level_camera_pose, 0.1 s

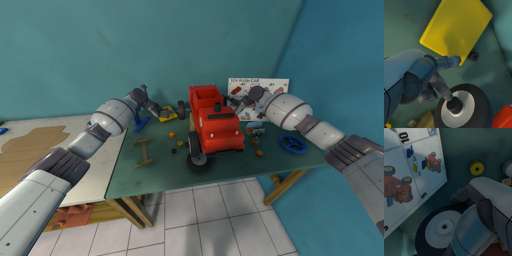R 221 487 779, -75 19 63, 4 97 -25, 119, tips 21 -16 151, 30 134 152, 6 131 155. L -128 488 728, 96 20 20, 24 -94 -22, 0, tips 75 -105 110, 24 -73 157, 8 -54 93. Base. Head -9 41. Camera 1413, 0 66 75, 100 0 0
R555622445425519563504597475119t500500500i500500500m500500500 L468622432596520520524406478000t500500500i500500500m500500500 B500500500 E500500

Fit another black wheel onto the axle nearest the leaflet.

R555622445425520563504597475113t499520504i499478506m500488501 Lt460552487i499501499m500499500 E499500
